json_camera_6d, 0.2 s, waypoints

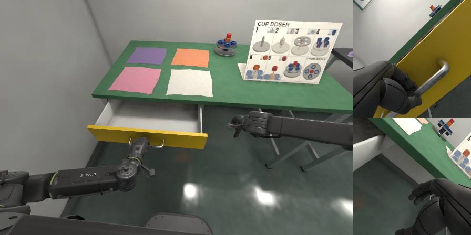R 268 57 632, 0 64 77, 19 -75 63, 54, tips 13 6 105, 20 73 105, 5 73 105, -9 34 55, -18 33 50. L -138 132 642, 4 17 98, -8 98 -17, 1, tips 13 -31 104, 18 -45 105, 4 -45 105, -11 -47 102, -24 -45 92. Base. Head 5 50. Camera 1339, 0 -64 -77
{"right": {"position": [0.268, 0.057, 0.632], "rotation": [-0.981, -0.146, 0.126, 0.192, -0.754, 0.629], "gripper": 0.054, "thumb": [0.013, 0.006, 0.105], "index": [0.020, 0.073, 0.105], "middle": [0.005, 0.073, 0.105], "ring": [-0.009, 0.034, 0.055], "little": [-0.018, 0.033, 0.050]}, "left": {"position": [-0.138, 0.132, 0.642], "rotation": [0.996, 0.072, -0.056, -0.080, 0.983, -0.167], "gripper": 0.001, "thumb": [0.013, -0.031, 0.104], "index": [0.018, -0.045, 0.105], "middle": [0.004, -0.045, 0.105], "ring": [-0.011, -0.047, 0.102], "little": [-0.024, -0.045, 0.092]}, "base": [0.000, 0.000, 0.000], "head": [0.088, 0.873]}

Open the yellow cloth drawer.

{"right": {"position": [0.268, 0.057, 0.631], "rotation": [-0.981, -0.145, 0.126, 0.192, -0.754, 0.628], "gripper": 0.054, "thumb": [0.013, 0.006, 0.105], "index": [0.020, 0.074, 0.105], "middle": [0.005, 0.073, 0.105], "ring": [-0.009, 0.034, 0.055], "little": [-0.018, 0.033, 0.050]}, "left": {"position": [-0.139, 0.137, 0.636], "rotation": [0.996, 0.063, -0.059, -0.072, 0.983, -0.168], "gripper": 0.000, "thumb": [0.017, -0.065, 0.085], "index": [0.016, -0.028, 0.097], "middle": [0.004, -0.037, 0.100], "ring": [-0.010, -0.043, 0.100], "little": [-0.022, -0.041, 0.090]}, "base": [0.000, 0.000, 0.000], "head": [0.088, 0.873]}
